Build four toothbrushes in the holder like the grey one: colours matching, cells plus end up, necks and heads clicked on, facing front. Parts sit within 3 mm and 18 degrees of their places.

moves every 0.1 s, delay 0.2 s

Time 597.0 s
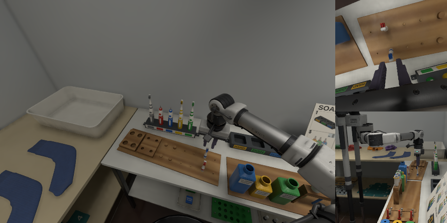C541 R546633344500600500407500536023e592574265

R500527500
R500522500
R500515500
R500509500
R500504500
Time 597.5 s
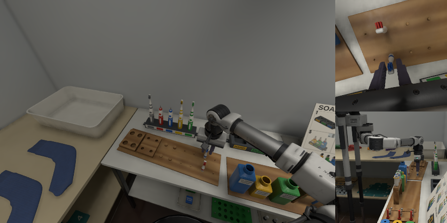C541 R546645344500600500407500536023e592580265

hold
hold
R500500500500500500477
hold
hold
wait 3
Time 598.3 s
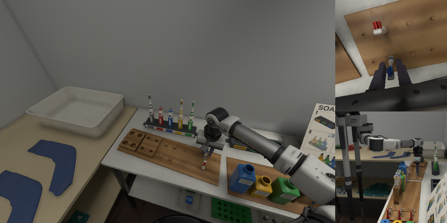C541 R546647344500600500407500536018e592581265

hold
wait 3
R500492500
R499483502
R491474509
R482469517
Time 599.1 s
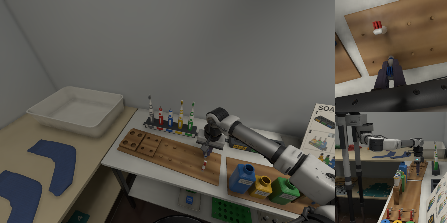C541 R546645344500600500407500536010e592579265

R474465525
R470463529500499500500
R468463530500498500500
R469463530500498500500
R469463531500498500500
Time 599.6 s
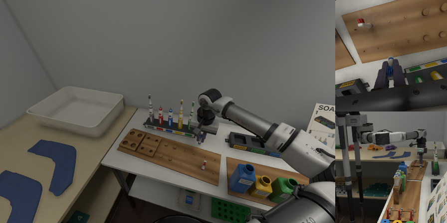C541 R535628355500600500406500535010e586570282

R470462531500498500500
R470462531501497500500
R470464532501497500500
R468471535501498500500
R466479538501498500500
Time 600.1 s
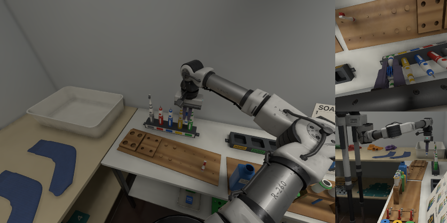C541 R519608371500600500405500530010e572560300

R470493538
R476504536501499500500
R488510526
R498510515
R503506506
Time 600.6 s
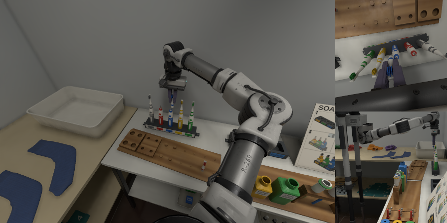C541 R504603389500600500404500528010e556559316

hold
hold
hold
hold
R499504499
R499507499
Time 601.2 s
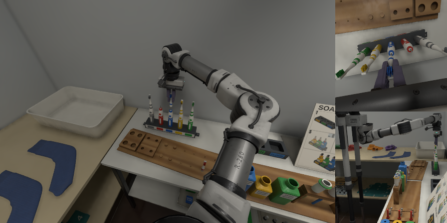C541 R504605391500600500404500528010e555559316

R499509500
R500509500
R500510500
R500510500
R500511500
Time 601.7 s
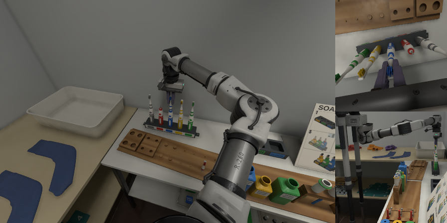C540 R504609391500600501404500528010e556561316

R500513500
R500513500
R500515500
R500517500
R500519500
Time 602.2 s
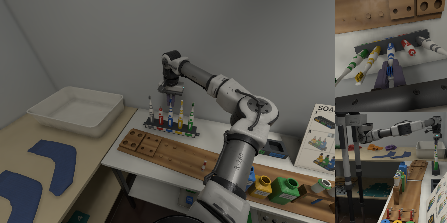C540 R504611392500600502404499528010e557563317

hold
R500515500
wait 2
R500508500
R500502500499500500513
R500501500
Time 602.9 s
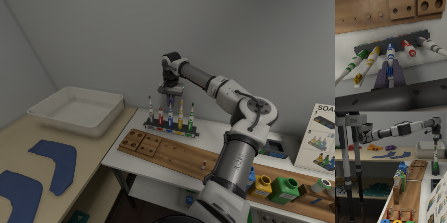C540 R504612392500600501404499528010e556563317

R500500500
hold
hold
hold
hold
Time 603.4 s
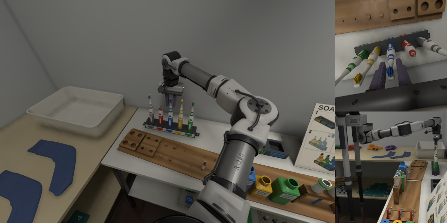C541 R504612391500600500404500528023e556563316

hold
hold
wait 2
R500493500
R500484500
R500470500
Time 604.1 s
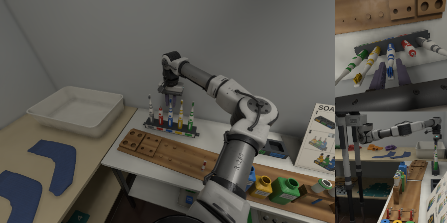C541 R504611391500600500404500528023e556562316

R501461498500500500503
R505463490
R512472479
R520486466
R524498458499501500500
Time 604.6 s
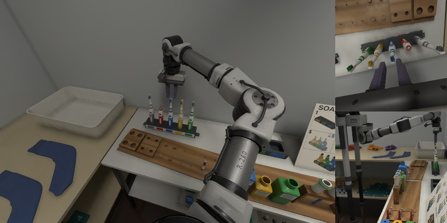C541 R506595387500600501404499528026e558554313

R524513456
R523524458499502500500
R523530459499502500500
R523531460499503500500
R522532460
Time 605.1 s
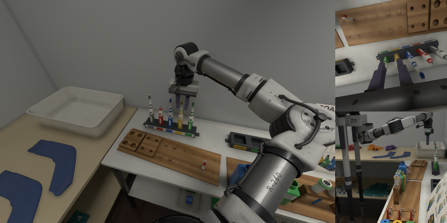C541 R518601366500600501405500530026e575557295

R522532460499502500500
R522531461499502500500
R522531461499503501500
R521531461
R521530461e515520457
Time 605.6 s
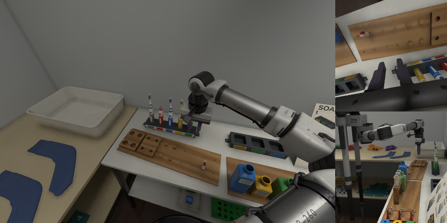C541 R531619344500600501406500535026e588566275

R519527465500501500500e512520459
R517523470
R512517479
R507511487
R503505494
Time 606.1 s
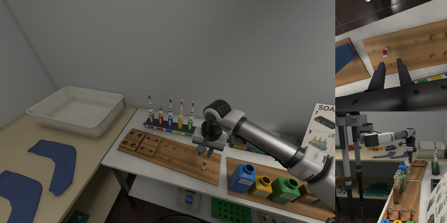C541 R539630329500600501407500536026e593575255

hold
R500500500
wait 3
R500506501
R500512501
R500521501
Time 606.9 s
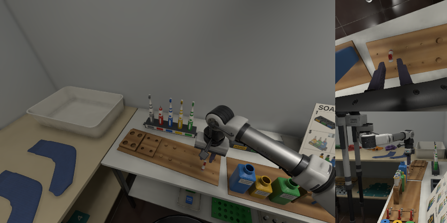C541 R540632328500600501407500536026e594576253

R500527500
R500527500
R500522500
R500515500
R500509500
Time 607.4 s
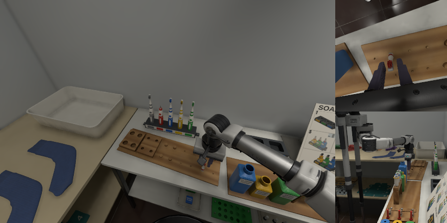C541 R540643328500600500407500536026e594581254

R500504500
hold
hold
R500500500500500500474
hold
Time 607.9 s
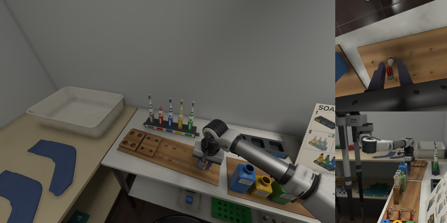C541 R540647328500600500407500536026e594583254

hold
hold
hold
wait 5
R500491500
R499482502
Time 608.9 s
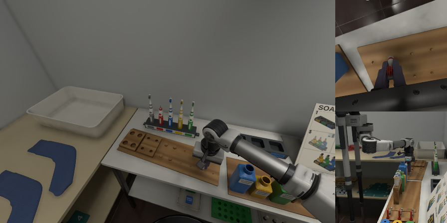C541 R540647328500600500407500536010e594583254

R490475511
R480473522
R473471532499499500500
R469470537500499500500
R467470539500499500500
